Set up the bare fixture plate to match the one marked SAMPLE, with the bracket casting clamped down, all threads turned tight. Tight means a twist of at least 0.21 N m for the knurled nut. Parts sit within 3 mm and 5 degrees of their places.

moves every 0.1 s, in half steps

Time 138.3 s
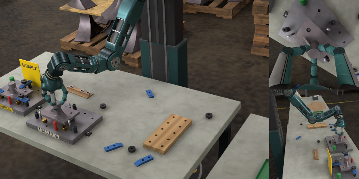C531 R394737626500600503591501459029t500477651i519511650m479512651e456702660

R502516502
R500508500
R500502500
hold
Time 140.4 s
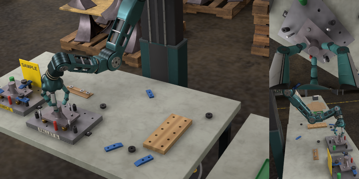C531 R395736627500600502591501459051t500466652i529517652m471517652e457702660

R500462502
R500470502498500498500
R500478500
hold
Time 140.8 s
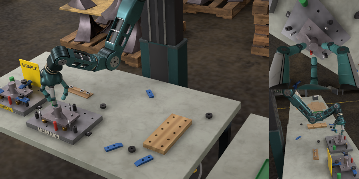C531 R395731627500600500591500459051t500466652i529517652m471517652e455701660

hold
R500500500
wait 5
R498500498
hold
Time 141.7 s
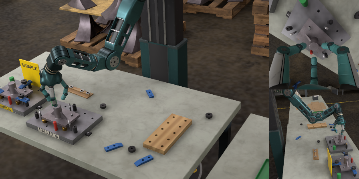C531 R394731626500600500591500459051t500466652i529517652m471517652e455701659

R500500500
hold
Rt500497501i503502501m498501501
Rt500485504i513507503m487507504
Rt500470504i528516503m472516504
Rt500459500i537521500m464521500
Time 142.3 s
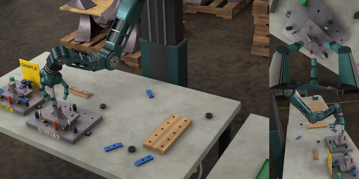C531 R394731627500600500591500459079t500451656i541524656m459524656e455701659

Rt500467497i530518497m469518497
Ri519511496m481511496
Rt500491498
Rt500494499
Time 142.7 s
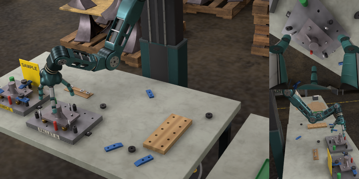C531 R394731627500600500591500459148t500418653i572541653m429541653e455701659

hold
Rt500499500
R504502501500510500500t500512500i495497500m504498500
R513504505500526500500t500514500i490494500m509495500
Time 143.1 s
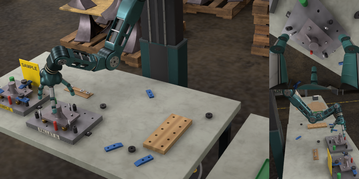C531 R395731627500600500590500457148t500417653i571541653m429541653e455701659

R516504498498546502500i490494500m510494500
R511504483495564507500t500507499i491495499m509495499
R492504457491572512500t500505500i491495500m509495500
R471506427483570516500t500505500i490494500m509495500
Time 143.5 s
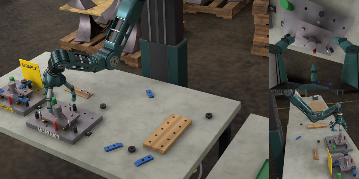C531 R396732623495600497566501425120t500431652i559534652m441534653e454698655

R463510402475566518500t500506500i489494500m510494500
R473512389468566513500t500507500i490494500m510494500
R493514389462568504500t500508500i490494500m510494500
R515516394458570497500t500508500i490494500m510494500
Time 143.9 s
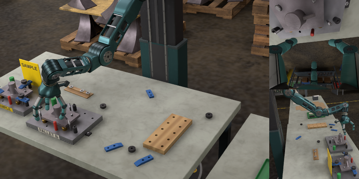C531 R390734601481597483525488404096t500439653i546527653m453527653e449686643

R531516403457574493500t500508500i490494496m510494498
R542512413459576489500t500508500i490494492m510494494
R550510423459578483500t500508500i490494488m510494489
R557510434462578478500t500510499i490494487m511494486
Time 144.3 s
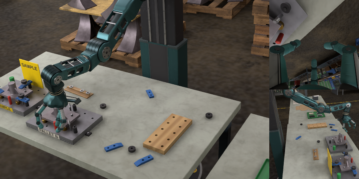C531 R398737583474591468472461412069t500449653i533519645m466520647e449679638

R563506445469578472500t500512493i496498493m504498493
R572504455478576468500t500512490i497498496m503498495
R579504468487576462500t500511487m502499498
R587506478497576458500t500509494i497498498m503498497
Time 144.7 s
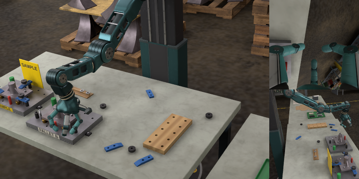C531 R412738573475591469424461448050t500464643i527516637m472516638e452680636

R594504489504576456500t500507501i491495495m509495494
R602502499513574456500t500498502i500500499m500500499
R606500515518572461500t500500496i502501501
R606500531521572467500t500502496i499499500m502499500
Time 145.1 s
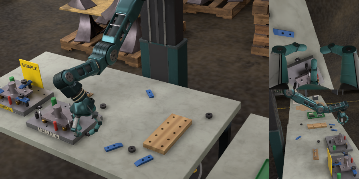C531 R432739573490598486401489495043t500467641i524514635m475514635e456684636

R600504545519570475500t500500497i502501501m498501501
R587506548515572484500t500500499i499500500m501499500
R571510541510576491500t500500498i503502501m497502501
R554510529505582495500
